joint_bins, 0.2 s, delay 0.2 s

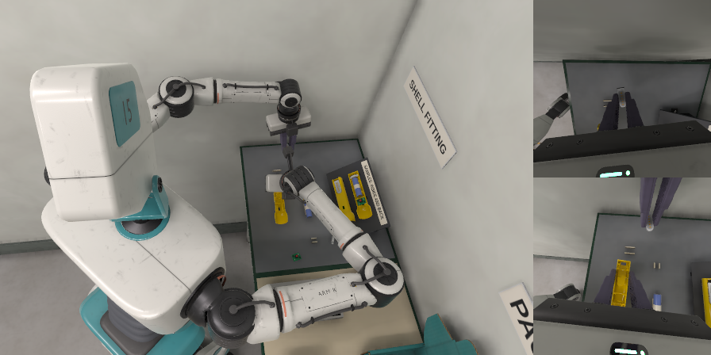R joints 84 40 -93 112 -106 59 33, 479 -46 58, 27 38 -88, 69 -72 -10, 29. L joints 96 0 -104 46 104 -79 99, 605 13 84, 7 -6 -100, 82 -57 9, 15. Torso joints 291. Base. Camera -36 -343 1043, 44 30 -85, 63 -78 5

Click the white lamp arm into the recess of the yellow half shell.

114 131 144 115 156 98 117 42 144 136 138 150 127 131 130 0 128 128 128 128
